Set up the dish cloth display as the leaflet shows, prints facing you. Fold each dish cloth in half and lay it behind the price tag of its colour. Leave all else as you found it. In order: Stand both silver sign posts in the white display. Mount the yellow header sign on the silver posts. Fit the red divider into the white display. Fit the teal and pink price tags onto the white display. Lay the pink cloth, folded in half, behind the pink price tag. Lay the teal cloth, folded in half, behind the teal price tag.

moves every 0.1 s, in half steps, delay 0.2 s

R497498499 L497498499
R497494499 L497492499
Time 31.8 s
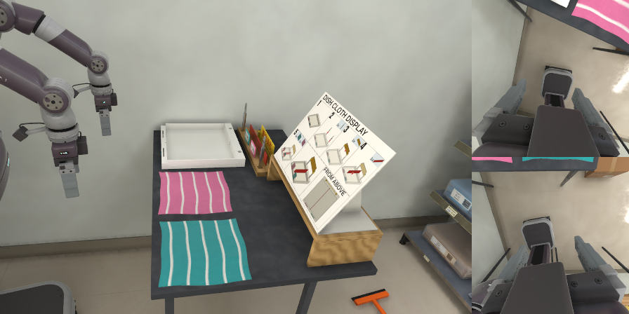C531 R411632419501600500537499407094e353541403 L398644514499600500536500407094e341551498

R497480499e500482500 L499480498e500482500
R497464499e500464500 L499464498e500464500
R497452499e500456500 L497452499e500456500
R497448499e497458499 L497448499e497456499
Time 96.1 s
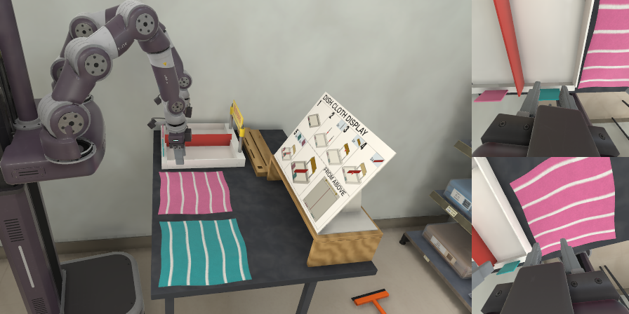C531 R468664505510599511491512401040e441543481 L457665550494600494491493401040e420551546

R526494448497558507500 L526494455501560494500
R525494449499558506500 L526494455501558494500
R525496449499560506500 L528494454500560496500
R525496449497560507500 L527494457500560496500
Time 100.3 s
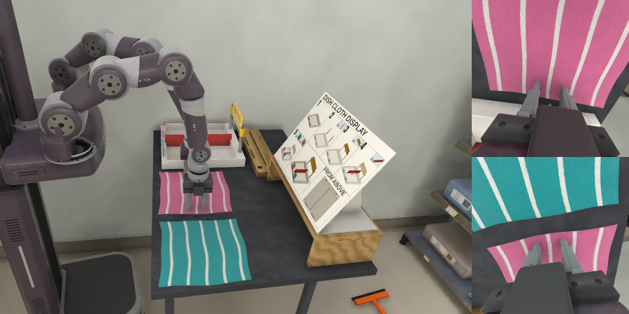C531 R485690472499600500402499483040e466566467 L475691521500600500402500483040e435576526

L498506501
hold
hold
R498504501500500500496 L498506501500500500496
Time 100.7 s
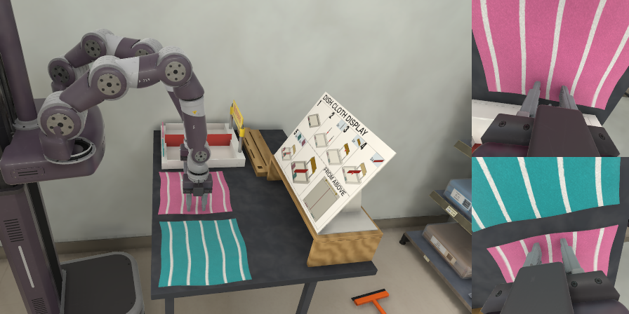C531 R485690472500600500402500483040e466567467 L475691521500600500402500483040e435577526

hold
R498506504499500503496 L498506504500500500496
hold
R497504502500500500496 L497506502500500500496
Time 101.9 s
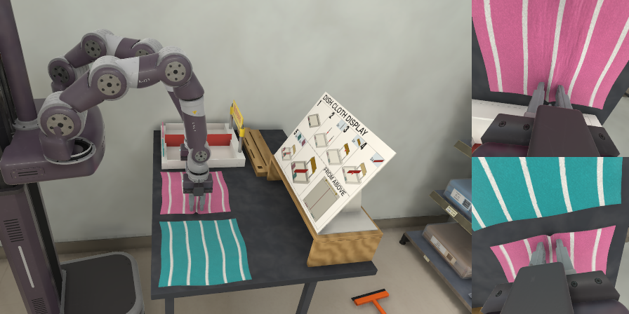C531 R486690472500600500402500482021e466567467 L475692521500600500402500483022e435577527

hold
R496504500501500502496 L497506502500500500496
hold
R496504500500500500496 L497506502500500500496
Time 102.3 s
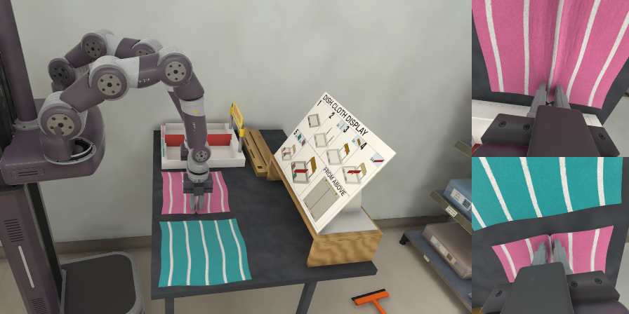C531 R486690472500600500402500482017e466567467 L475692521500600500401500483019e435577527

hold
R496504500501500502497 L497506502500500500496
hold
R498504501500500500497 L497506502500500500497
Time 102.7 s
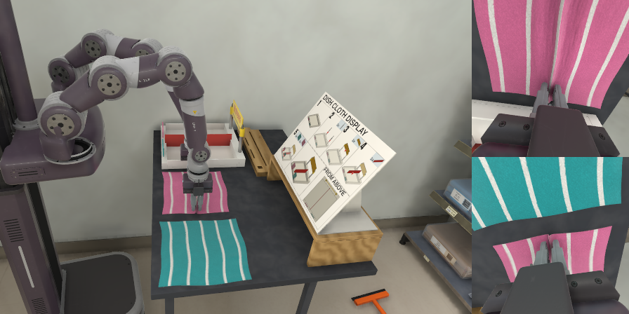C531 R486690472501600500402501482011e466567467 L475692521500600500401500483013e435577527

hold
L497506502500500500497
hold
hold
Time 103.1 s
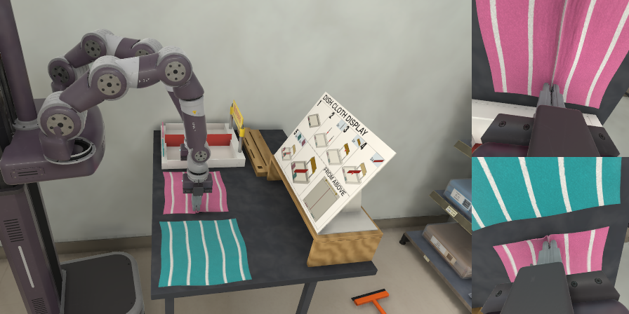C531 R485690472500600500402500482002e466567467 L475692521500600500401500483002e435577527

R498506501
hold
R498504501 L497506502498500501506
hold
L497506502500500500500
hold
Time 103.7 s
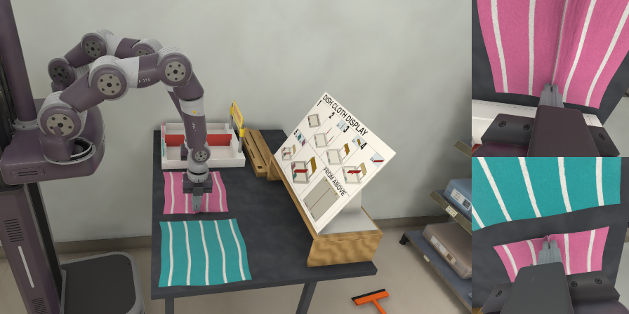C531 R485690472500600500402500482002e466567467 L475691521500600500401500483002e436577527

hold
R498482501 L496482500
R498458504 L497458499
R498436504 L497436499
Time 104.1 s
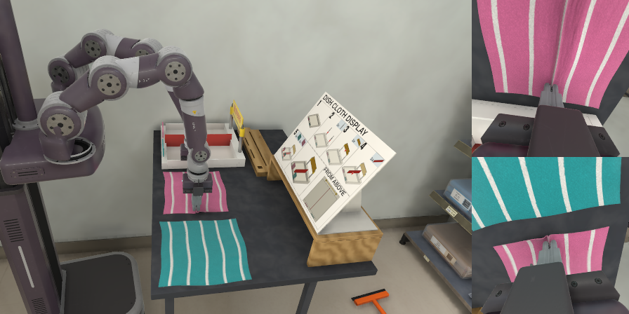C531 R486689472500600500402500482002e465566467 L475690521500600500401500483002e435576527

R495424503500502500500 L493424500
R493420504 L494418501
R495422508499498503500 L494420501500498500500
R504438510499490503500 L488438503501490502500
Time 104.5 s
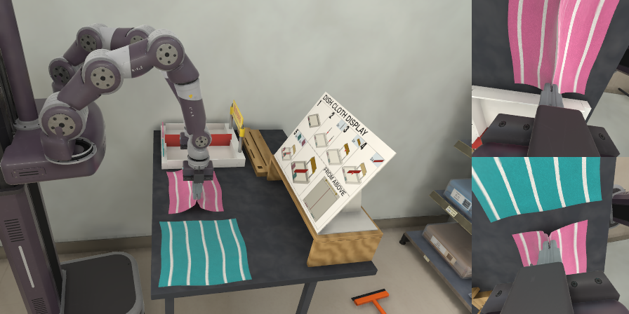C531 R485676473500600500401500483002e460556466 L474677521500600500401500483002e432567527

R513458509500480500500 L479458501501480502500
R521472511500472500500 L473472498500472500500
R522482512500468500500 L468480494498468501500
R521486515500468500497 L469484491498468501500
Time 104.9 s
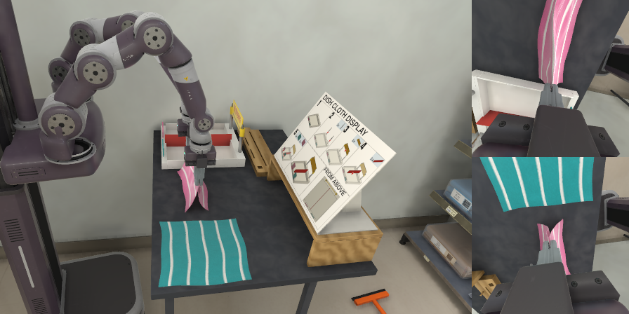C531 R488663475500600500405500470002e453547465 L471665521500600500405500470002e424555528

R522484517500468500500 L470486490500468500500
R520484516500468500500 L470486490500468500500
R518486517500468500506 L471486488500468500500
R518486522502468499500 L473484486498468501500
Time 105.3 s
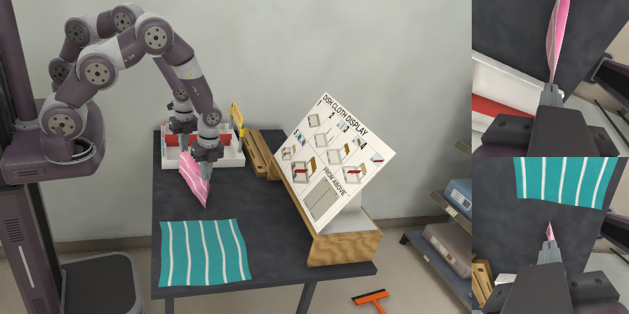C531 R493660478499600500415499448002e454547466 L464662519500600500415500447002e420551527

R517486523502468499500 L474486485498468501500
R515486524500468500500 L474486485500468500500
R515486524500468500500 L475486483501468502500
R513484525502468499500 L477484482498468501500
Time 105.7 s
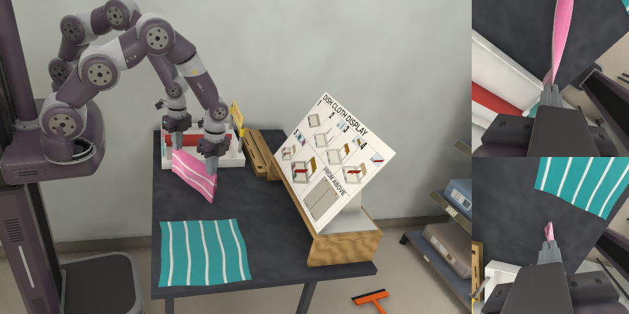C531 R497658483499600500430499429002e454548468 L459659516501600500430500428002e416547525

R510484527502468499500 L478484481498468501500
R508486528500468500500 L478486481500468500500
R508486528500468500500 L480486479500468500500
R507484531502468499500 L482486478498468501500
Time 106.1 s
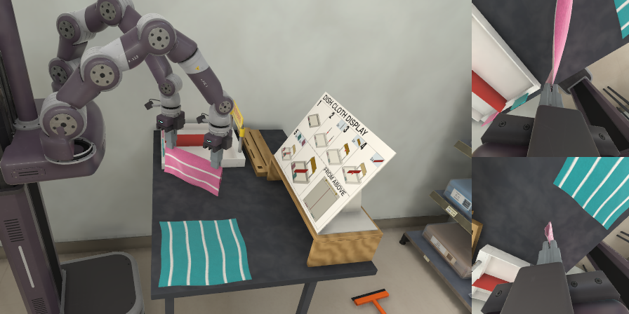C531 R500655488499600500450499414002e454549470 L454655512500600500450500413002e412544523

R506484532502468499500 L483484477498468501500
R505486530500468500500 L485486476500468500500
R502486529500468500500 L488486477500468500500
R500486531500468500500 L490484476500468500500
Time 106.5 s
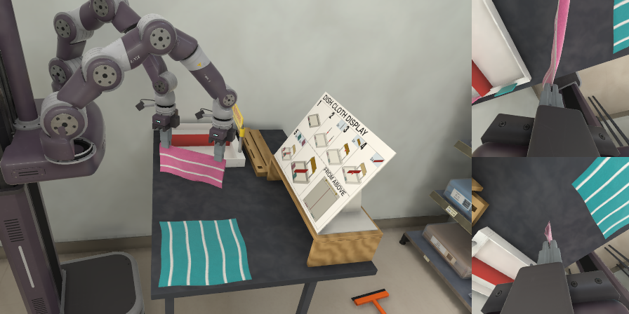C531 R502652495500600500472500404002e454549473 L451653507500600500473500404002e409542521

R500486531502470499500 L491486478498470501500
R497490518502482499500 L493492485498482501500
R497494507500494500500
R498498501
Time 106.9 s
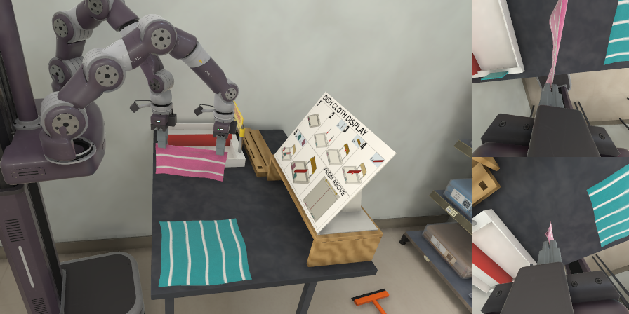C531 R502649501500600500492500400002e453550476 L450650503500600500493500400002e407541519

hold
hold
hold
hold
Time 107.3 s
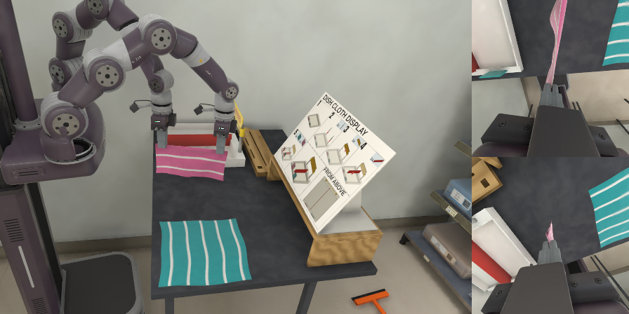C531 R502649501499600500492500400002e453550476 L450650502500600500493500400002e407541519

B501501502
B508507513
B518515530
B527524547
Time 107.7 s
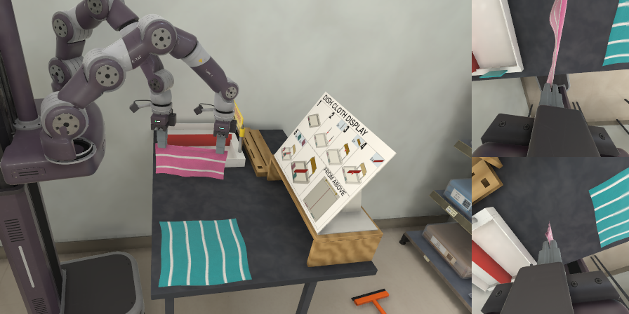C531 R502649503500600500494500400002e454550479 L450650504500600500494500400002e407541521

B533530557
B535533561
B533531558
B527524547
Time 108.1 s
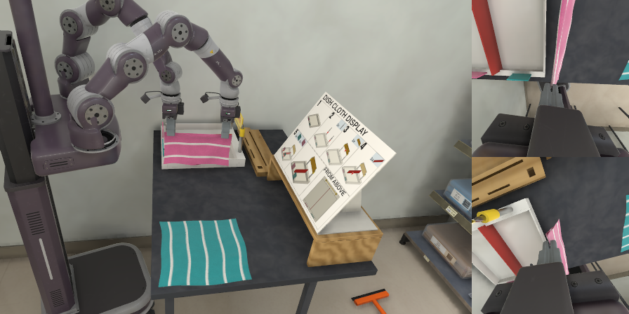C531 R506649537499600500508500400002e460550500 L454650530500600500508500400002e408541537

B518516532
B507507514
hold
hold
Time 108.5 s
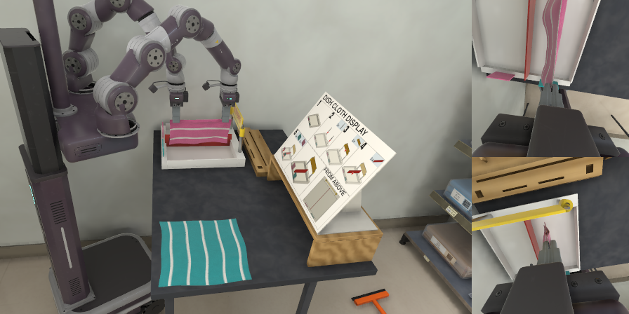C531 R504649567500600499520499402002e464549529 L453650554500600499521499402002e407540558

hold
hold
hold
L497498502
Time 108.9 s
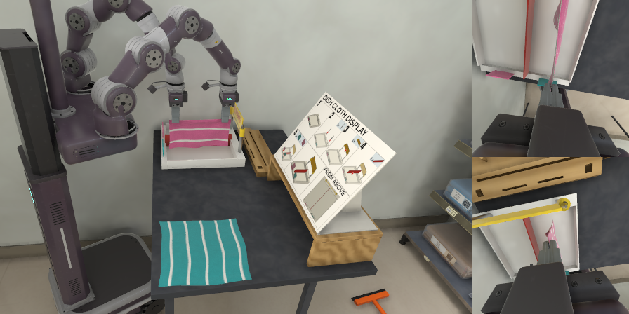C531 R504649565499600500520500402002e464550529 L453650553500600500520500402002e408541557

hold
hold
hold
hold
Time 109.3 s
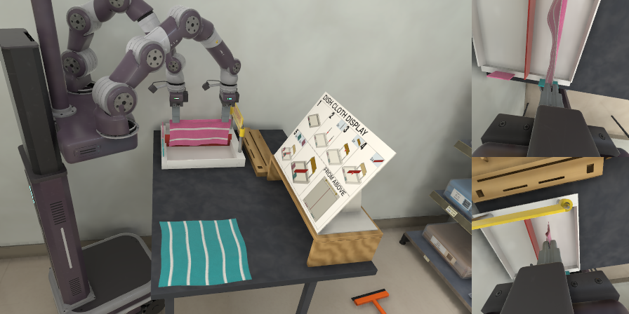C531 R504649566500600500520500402002e464550529 L453650553500600500520500402002e407541558

hold
hold
hold
hold
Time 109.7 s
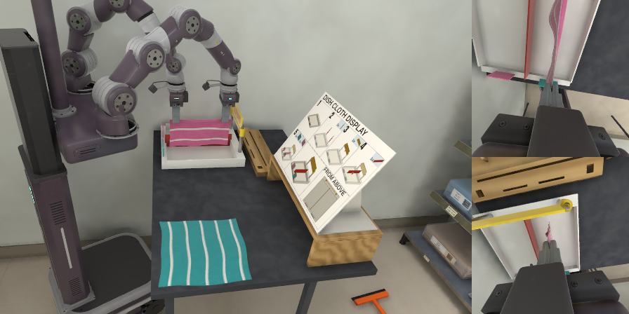C531 R504649566499600500520500402002e464550529 L453650553500600500520500402002e407541558

hold
R492512529 L496512531
R487526558 L493526561
R484534572502500499500 L491532576
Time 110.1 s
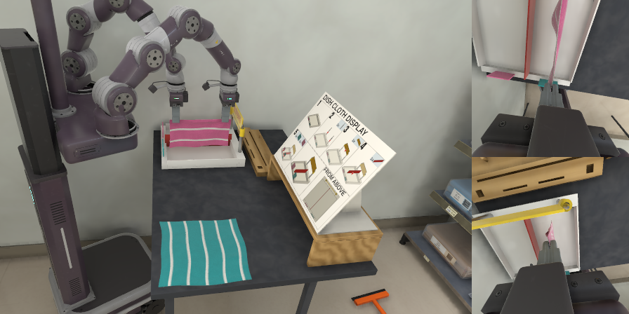C531 R503650568499600500520500402002e464551530 L453651555499600500520500402002e408541559

R484532572 L490530577503500498500
R483532567506500499500 L486530572506500499500
R482532566507500500500 L485532571507500500500
R482534566508500502500 L484536572508500502500
